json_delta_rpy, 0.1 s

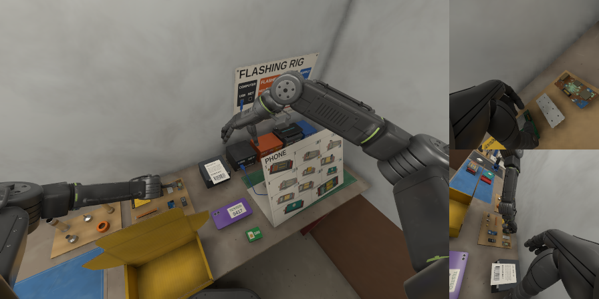R 508 -57 1095, 0 0 -100, 17 99 0, 81, tips 13 -10 103, 18 89 104, 3 90 105, -11 90 102, -24 88 86. L 532 276 784, 2 1 -100, -91 -42 -3, 14, tips 14 -21 91, 14 -57 92, 5 -37 62, -8 -34 56, -18 -33 50. Base. Camera 135 -1 1455, 69 -1 -72, -2 -100 0

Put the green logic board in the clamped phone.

{"left": {"position": {"x": -0.2, "y": 0.2, "z": -0.4}, "grip": 0.14, "thumb": {"thumb_x": 0.3, "thumb_y": -1.3, "thumb_z": 0.0}}}
